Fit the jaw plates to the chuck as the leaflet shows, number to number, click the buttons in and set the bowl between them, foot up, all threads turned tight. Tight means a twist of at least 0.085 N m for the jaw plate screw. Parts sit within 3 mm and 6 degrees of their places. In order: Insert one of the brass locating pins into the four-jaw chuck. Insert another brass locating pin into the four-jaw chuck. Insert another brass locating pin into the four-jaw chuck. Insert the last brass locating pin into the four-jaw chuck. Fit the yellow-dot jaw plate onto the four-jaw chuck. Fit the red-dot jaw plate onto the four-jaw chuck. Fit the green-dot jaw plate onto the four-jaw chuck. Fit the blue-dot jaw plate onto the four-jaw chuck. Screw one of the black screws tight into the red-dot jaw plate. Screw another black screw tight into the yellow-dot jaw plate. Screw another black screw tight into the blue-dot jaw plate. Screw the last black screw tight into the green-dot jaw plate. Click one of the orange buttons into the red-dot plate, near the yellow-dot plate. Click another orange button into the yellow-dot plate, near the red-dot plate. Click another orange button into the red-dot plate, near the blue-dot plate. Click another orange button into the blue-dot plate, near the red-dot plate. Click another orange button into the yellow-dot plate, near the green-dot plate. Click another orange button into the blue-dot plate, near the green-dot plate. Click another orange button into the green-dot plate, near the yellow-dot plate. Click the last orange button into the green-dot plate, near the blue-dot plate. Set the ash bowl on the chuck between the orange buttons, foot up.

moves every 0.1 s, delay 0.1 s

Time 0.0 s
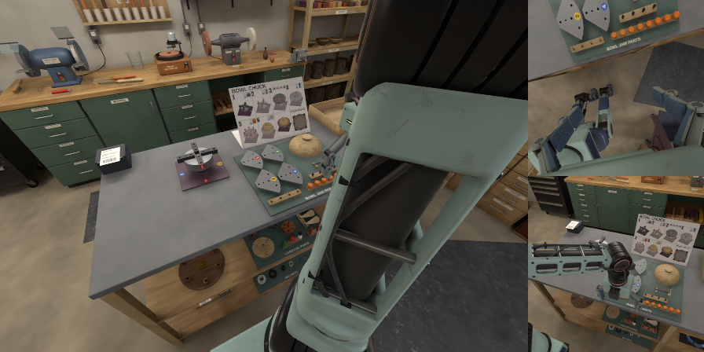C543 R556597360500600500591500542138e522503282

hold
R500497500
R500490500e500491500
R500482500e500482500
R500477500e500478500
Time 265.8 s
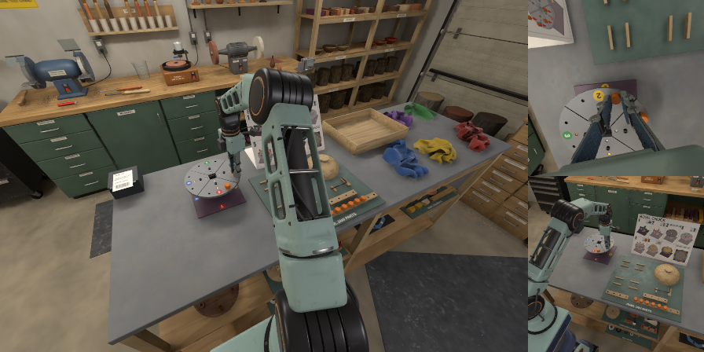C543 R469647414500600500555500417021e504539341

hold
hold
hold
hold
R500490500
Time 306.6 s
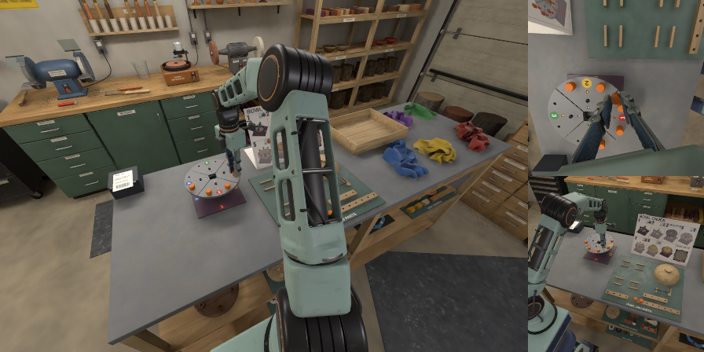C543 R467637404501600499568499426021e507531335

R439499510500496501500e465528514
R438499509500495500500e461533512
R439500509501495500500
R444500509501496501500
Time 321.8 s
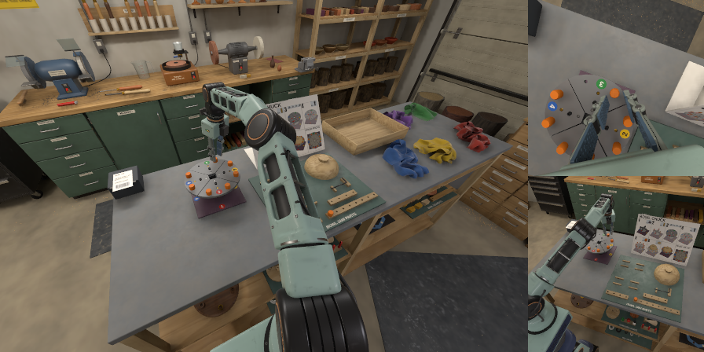C543 R447641435485598509550500587034e501566354

R546492478499516499500e546458486
R553500474498519499500
R556504472498520499500
R556505471498520499500
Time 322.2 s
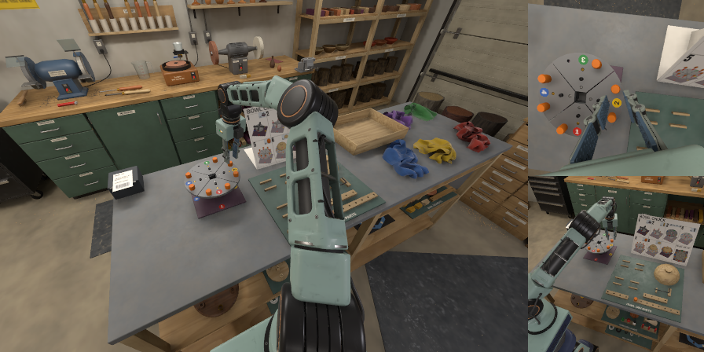C543 R467638426489599511570500571034e519548348

R557507471498520499500
R557510472498520499500
R555513473498519499500e523480477
R555515472499520499500e521482478
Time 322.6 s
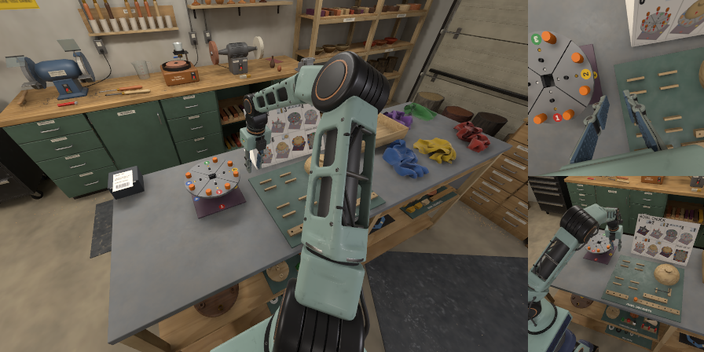C543 R488641415492599512586500550034e532534336

R554515473499519499500
R555515473499519499500
R554515474500519499500
R555516473500520499500
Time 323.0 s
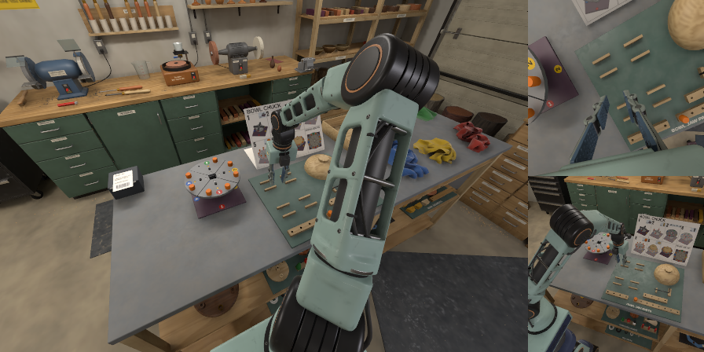C543 R515649401498599513598500519034e540527326

R554515473500520500500
R555516473501520500500
R556516473501520499500e513496486
R554515474501519499500
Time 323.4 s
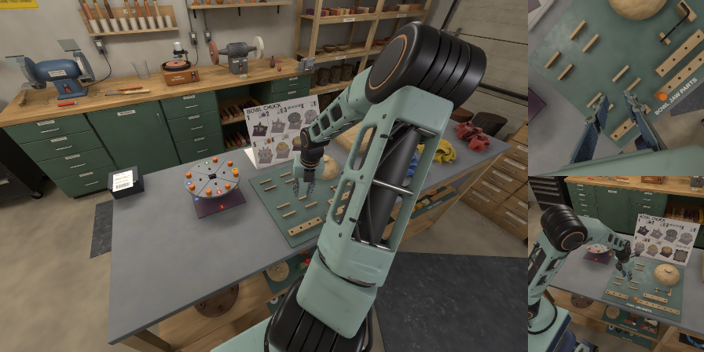C543 R539655389502599515599500489034e545522319

R550514476501518500500
R545512478502516500500
R533509483501512500500
R521506489500508499500
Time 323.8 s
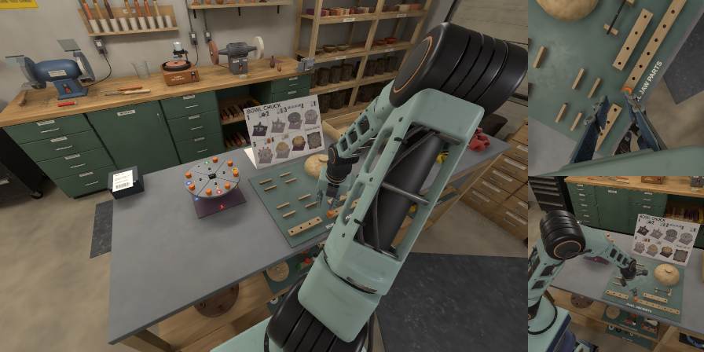C543 R559661379506599516593501464034e550522314

R510503496
hold
R500500500500500500500
hold
hold
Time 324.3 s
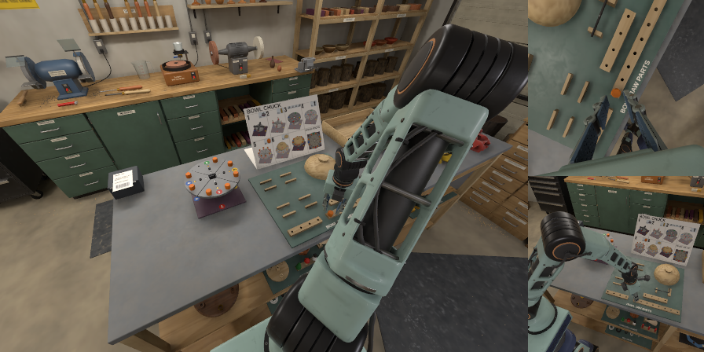C543 R563662377507599516591500460034e552522313

hold
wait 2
R501508500
R501516500
R501519501
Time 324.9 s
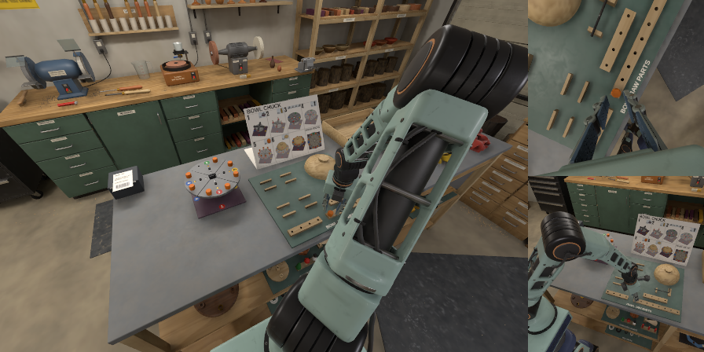C543 R564663377507599516591500460034e552523314

R501517500
R500510500
hold
hold
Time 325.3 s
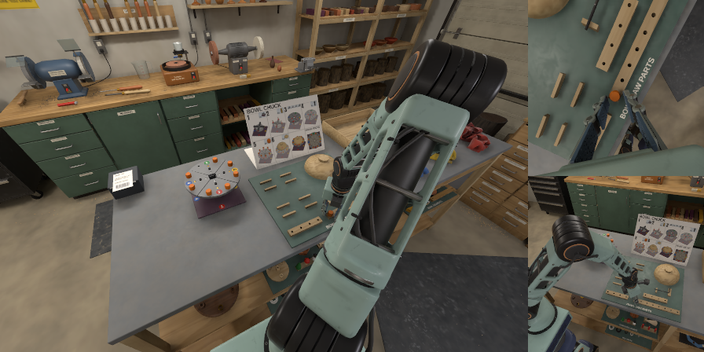C543 R564670377507599516591500460034e552526319

R500499499500500500476
hold
R500500500
hold
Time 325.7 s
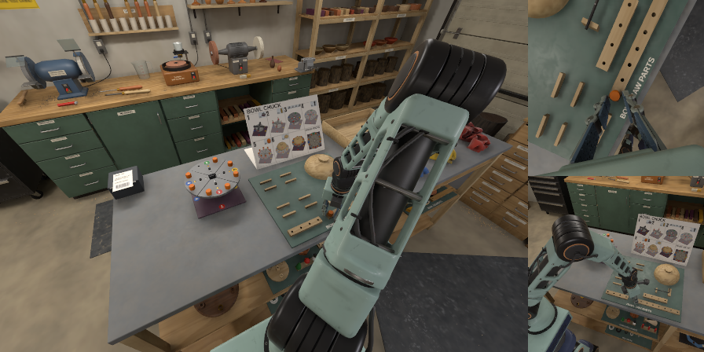C543 R564670377507599516591500460030e552526319

hold
hold
hold
hold
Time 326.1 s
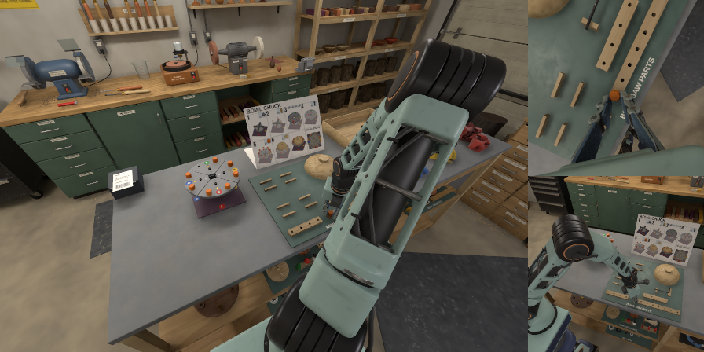C543 R564670377507599516591500460021e552526319

R500490500
R498478501
R485470505500499500500
R470469510
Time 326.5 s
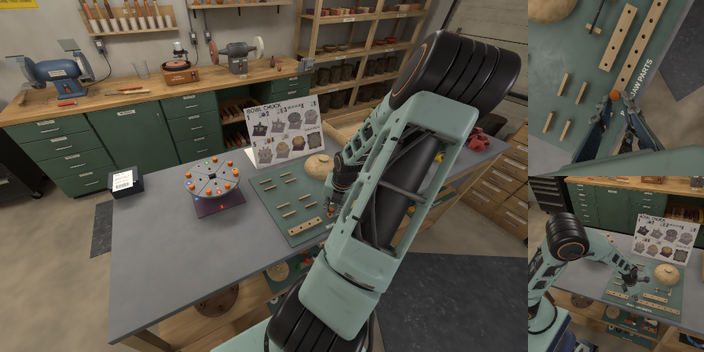C543 R563665377507599516591500460021e552524316

R455475516500498500500e477488497
R446481520500497500500e476493504
R443484520500497500500e475496508
R442485520500497500500e476498509
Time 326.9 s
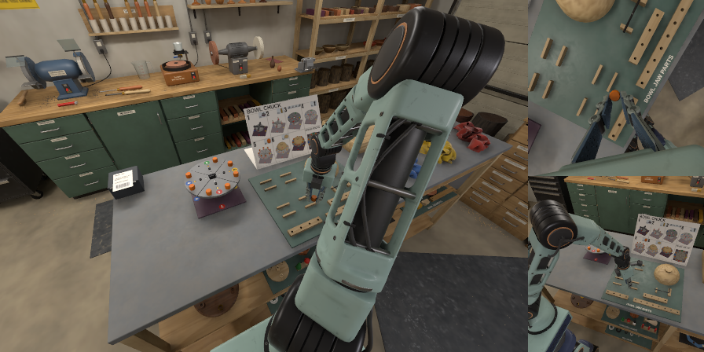C543 R546654383507598516593500462021e542518314

R442485520
R443485520500498501500
R442484521500497501500
R443484520500497500500
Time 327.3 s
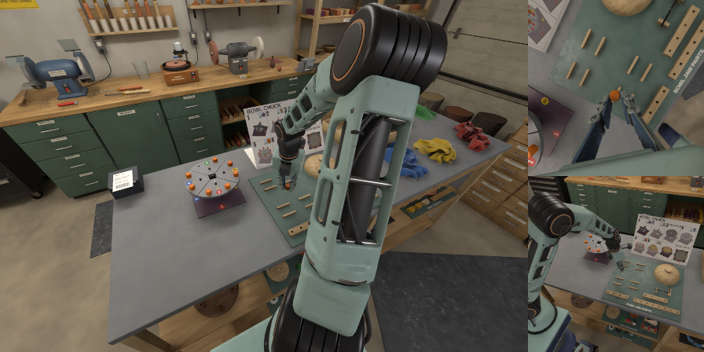C543 R518647394506599516594500466021e531518318

R442484520501497500500
R442485520501497501500
R442486521500497501500
R442488521500497500500e478515519
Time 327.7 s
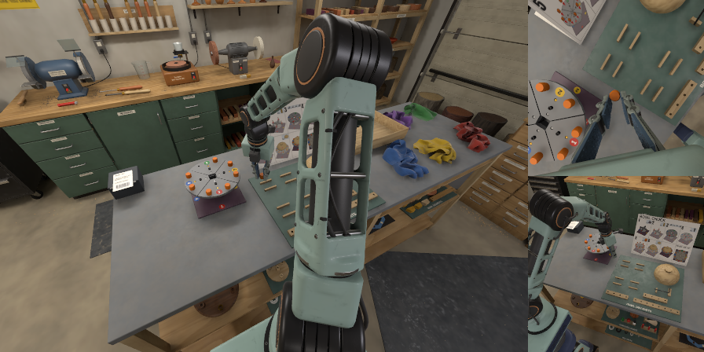C543 R493640403505599516596500470021e521521324

R442492521501497500500
R441494521501497501500
R441497521501497501500
R440499521
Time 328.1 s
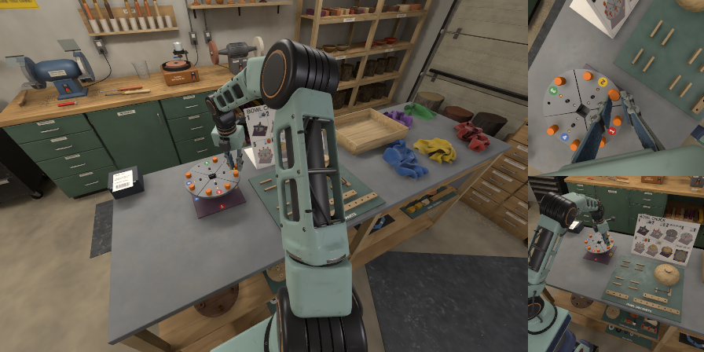C543 R467636412505599516597500475021e510529333

R441500521501498500500
R441499521501497501500
R443499521501497501500
R447499520501497501500
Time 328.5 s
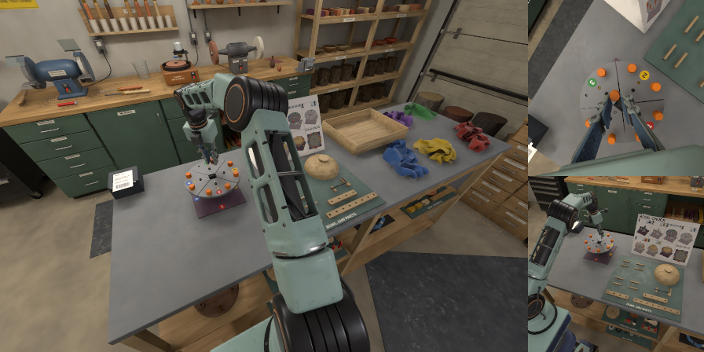C543 R442636421504599516598499478021e494543341

R460499515
R474499511501499501500
R488499506
hold
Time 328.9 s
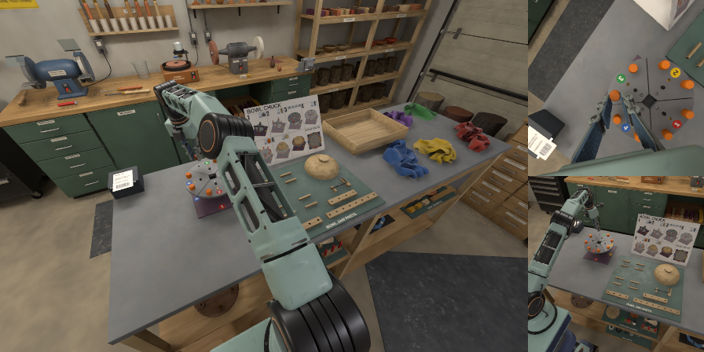C543 R427636426503599516598500481021e478561345

R500499501
hold
hold
hold
hold
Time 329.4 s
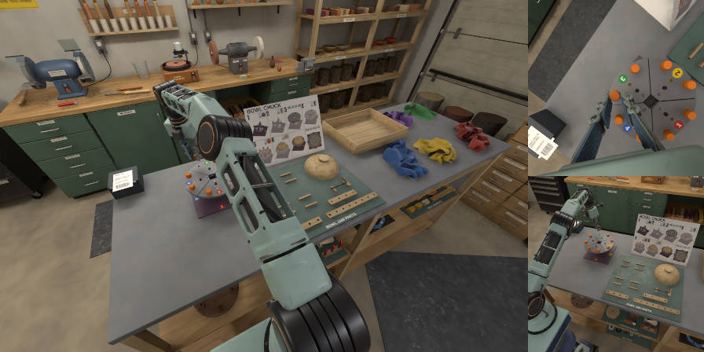C543 R426636427503598517598500481021e477562345

hold
R500509500
R500517500
R500521500
R499518500
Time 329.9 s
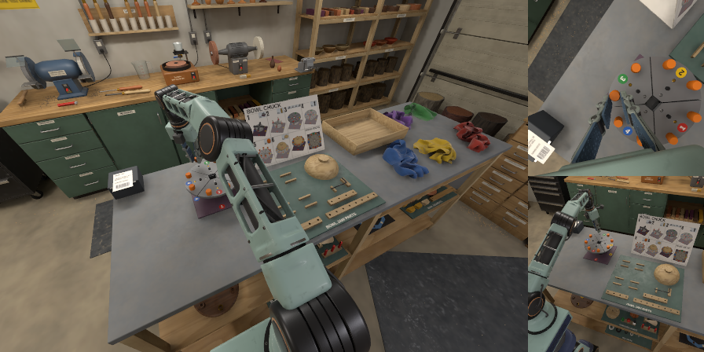C543 R426641427503599517598500481021e477563345

R499515500
R500511500
R500507499
hold
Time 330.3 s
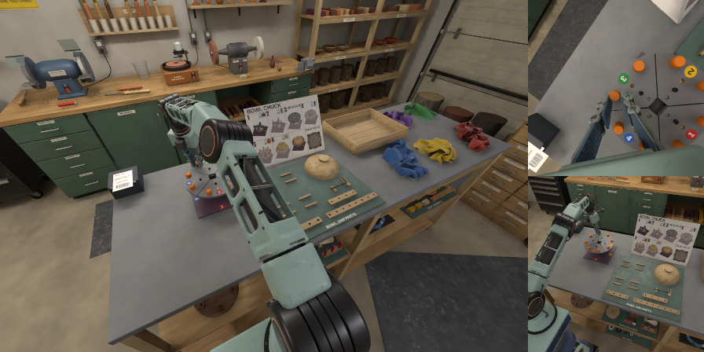C543 R426647427503599517598500481021e477565346

hold
R500504500
R500509501
R500513501
R500516501
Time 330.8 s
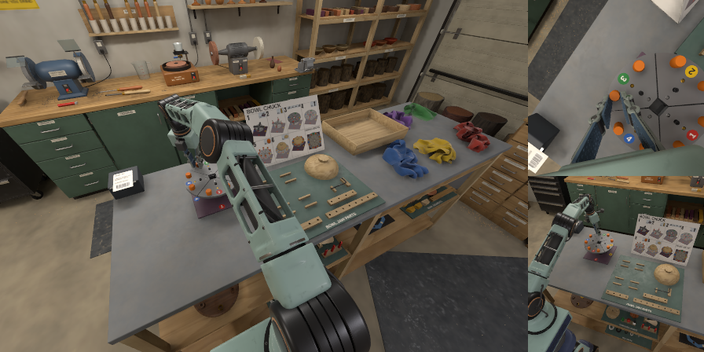C543 R426647427503598518598501481021e477565346

R500516501
R500515501
R500507501
R500499500
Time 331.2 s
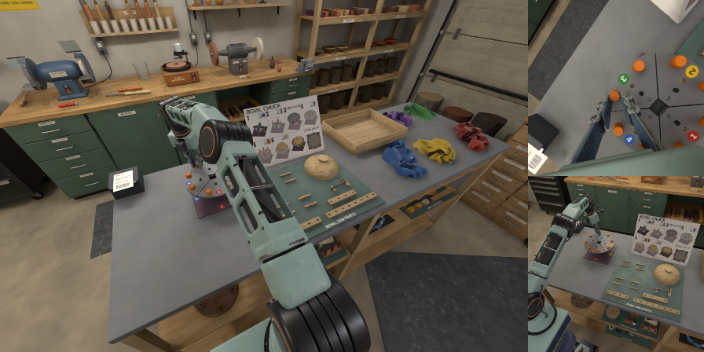C543 R426648428503598518598501481021e476565347

R500498500
hold
R500497500
hold
